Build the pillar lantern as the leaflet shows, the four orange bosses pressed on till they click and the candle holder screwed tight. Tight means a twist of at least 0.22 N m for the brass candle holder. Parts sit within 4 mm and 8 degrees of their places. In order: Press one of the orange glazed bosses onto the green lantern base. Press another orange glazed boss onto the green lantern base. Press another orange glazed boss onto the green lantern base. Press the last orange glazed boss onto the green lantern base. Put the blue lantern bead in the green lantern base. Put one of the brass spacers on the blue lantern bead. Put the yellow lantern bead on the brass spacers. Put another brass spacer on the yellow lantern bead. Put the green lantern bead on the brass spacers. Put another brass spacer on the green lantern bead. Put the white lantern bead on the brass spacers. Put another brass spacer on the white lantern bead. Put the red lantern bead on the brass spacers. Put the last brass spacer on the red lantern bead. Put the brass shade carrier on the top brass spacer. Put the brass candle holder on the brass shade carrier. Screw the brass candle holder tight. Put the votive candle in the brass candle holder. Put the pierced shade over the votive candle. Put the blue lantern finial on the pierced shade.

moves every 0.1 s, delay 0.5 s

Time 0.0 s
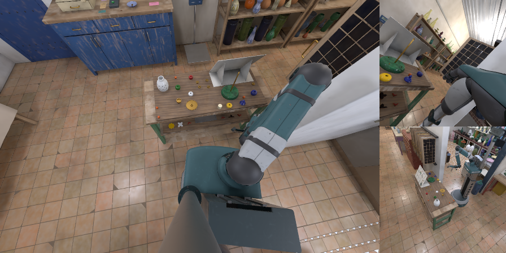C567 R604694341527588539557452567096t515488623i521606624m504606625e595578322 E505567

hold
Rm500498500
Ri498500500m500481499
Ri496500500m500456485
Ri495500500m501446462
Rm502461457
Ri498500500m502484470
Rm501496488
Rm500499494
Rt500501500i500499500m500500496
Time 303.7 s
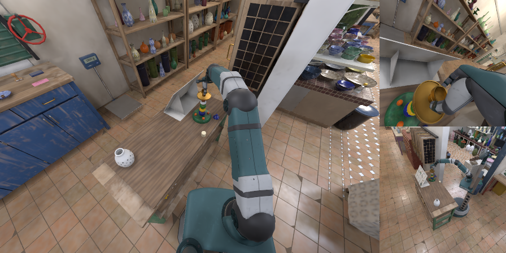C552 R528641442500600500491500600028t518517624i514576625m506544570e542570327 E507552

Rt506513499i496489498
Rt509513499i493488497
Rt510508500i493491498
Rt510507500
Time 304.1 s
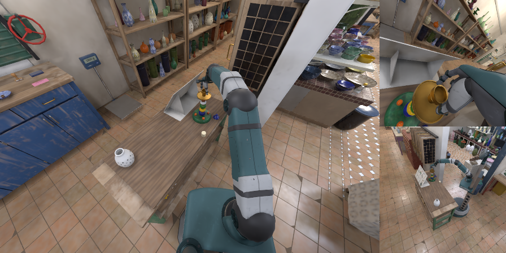C552 R528641442500600500492500600021t495522625i535570626m506544570e542570327 E507552

Rt512507500i493492498
Rt513508499i492492497
Rt514508498i490493497
Rt515509498i490492497
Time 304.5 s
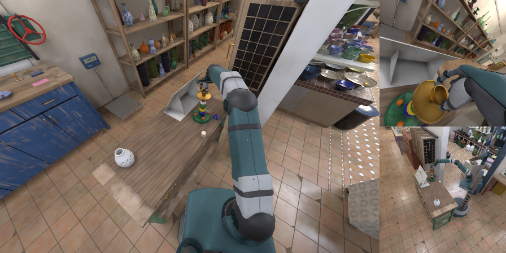C552 R528641442500600500492500600012t497528624i534565625m506544570e542570327 E507552

Rt515511498i491490498
Rt513512498i493489498
Rt510513497i495488498
Rt505500499i497500499
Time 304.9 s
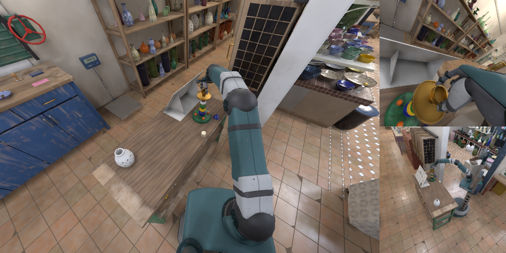C552 R528641442500600500491500600019t503523624i527569626m506544570e542570327 E507552

Rt502496499i498503499
Rt501496500i499504500
Rt495497500i505502500
Rt486501500i514499500
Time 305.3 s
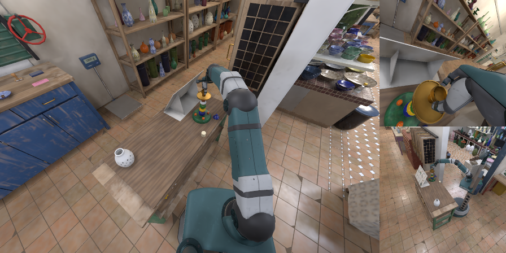C552 R528641442500600500491500600024t515520625i515573626m506544570e542570327 E507552

Rt480506500i519494500
Rt482509500i517492500
Rt492510500i508491500
Rt502512500i498489499
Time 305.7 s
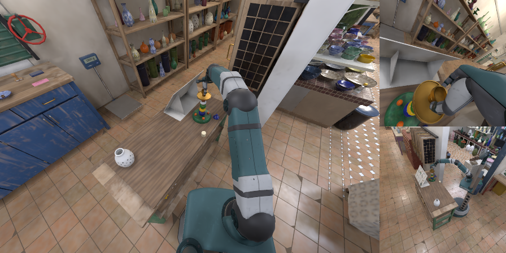C552 R528641442500600500491500600030t516516624i515577625m506544570e542570327 E507552

Rt508513500i493487498
R500500500t511509500i493490498
Ri494492498
Rt511508499i493492497
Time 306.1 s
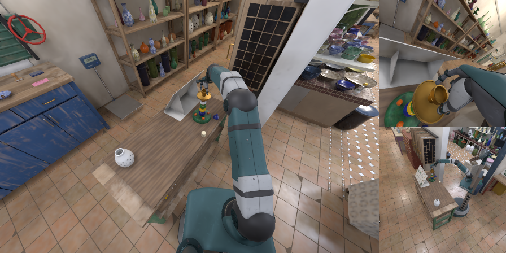C552 R528641442500600500492500600018t495524625i536569626m506544570e542570327 E507552

Rt512508499i492493497
Rt513508498i490493497
Rt514509498i490492497
Rt515510498i491491497
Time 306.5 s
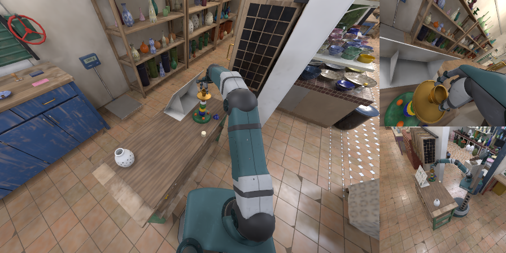C552 R528641442500600500492500600013t497527625i533565626m506544570e542570327 E507552

Rt513511497i492490497
Rt512513497
Rt506500500i496500500
Rt504498500i498503500
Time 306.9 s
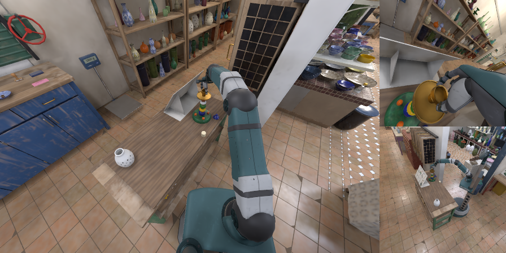C552 R528641442500600500491500600020t503523624i526570626m506544570e542570327 E507552

Rt503496500i499504500
Rt498497500i502503500
Rt489499500i509500500
Rt482504500i517496500
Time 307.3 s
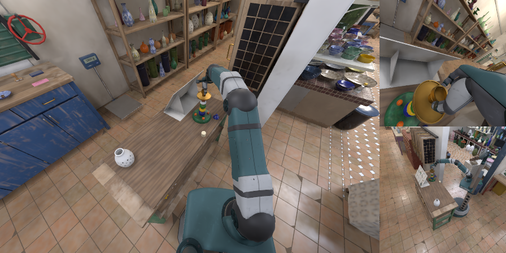C552 R528641442500600500491500600024t515520624i515573625m506544570e542570327 E507552

Rt480508500i518492500
Rt488509500i512491500
Rt498511500i502490499
Rt507513500i495488498
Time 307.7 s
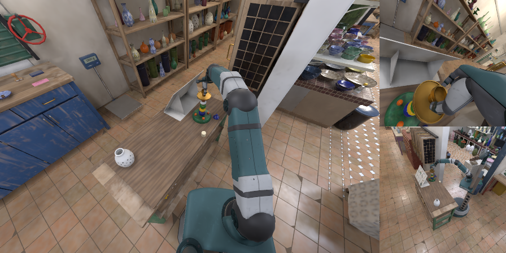C552 R528641442500600500491500600029t513516625i518577625m506544570e542570327 E507552

Rt509513499i493488497
Rt510509500i493491498
Rt511508500i493492498
Rt513507499i492492497
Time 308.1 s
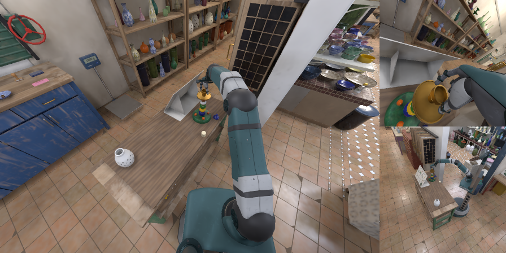C552 R528641442500600500492500600018t495524625i536568626m506544570e542570327 E507552

Rt514508498i491493497
Rt515508498i490492497
Rt515510498i490492498
Rt514511498i491490498
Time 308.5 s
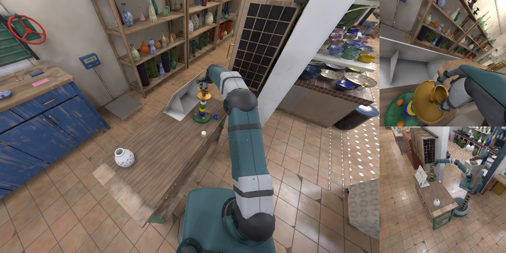C552 R528641442500600500492500600014t497527625i533566625m506544570e542570327 E507552

Rt512513497i492489497
Rt510513497i495488497
Rt505499500i497501500
Rt502496500i498504500
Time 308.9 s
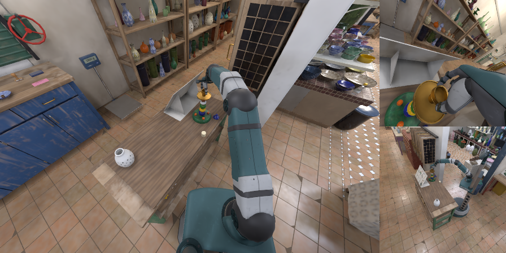C552 R528641442500600500491500600022t507521624i523571626m506544570e542570327 E507552

Rt500496500i500504500
Rt492497500i506502500
Rt484501500i515498500
Rt480507500i519493500
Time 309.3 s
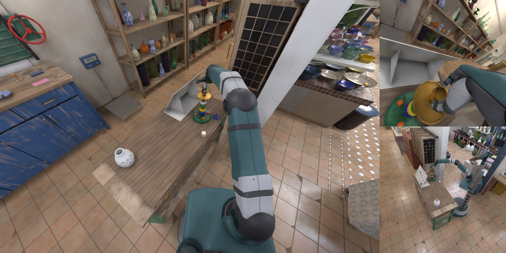C552 R528641442500600500491500600024t517520624i515573626m506544570e542570327 E507552

Rt484510500i515491500
Rt494510500i506491499
Rt504512499i497489498
Rt509513499i493488497
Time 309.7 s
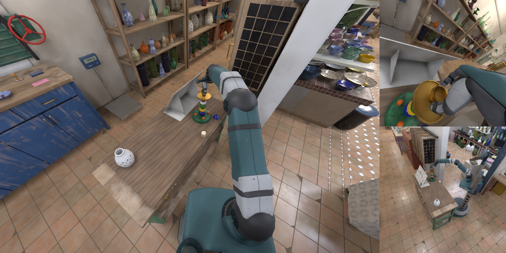C552 R528641442500600500491500600030t513516625i518577626m506544570e542570327 E507552

Rt511509500
Rt511507500i494491498
Rt512507500i493492498
Rt513507499i491493497
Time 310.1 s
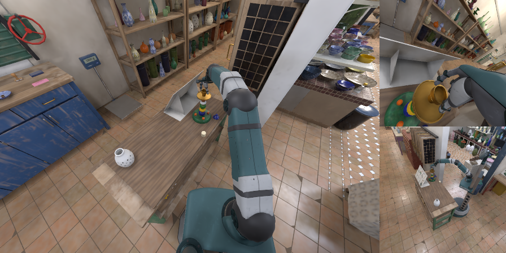C552 R528641442500600500492500600015t495526625i535566625m506544570e542570327 E507552

Rt515507499i490493498
Rt517508498i490493497
Rt517509498i490492497
Rt517511498i492490497
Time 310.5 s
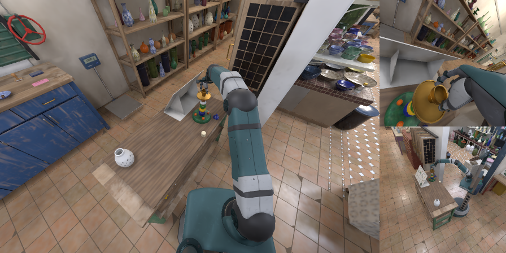C552 R528641442500600500491500600014t497527624i532566625m506544570e542570327 E507552

Rt515512498i494489498
Rt509512498i497490498
Rt507505499i498495499
Rt506498500i498503500
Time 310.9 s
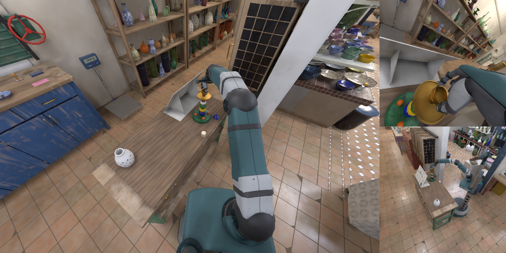C552 R528641442500600500491500600021t503522624i523570625m506544570e542570327 E507552

R502500500500501500500t506496500i498505500
hold
R502500500t500498500i500502500
Rt499499500i502500500
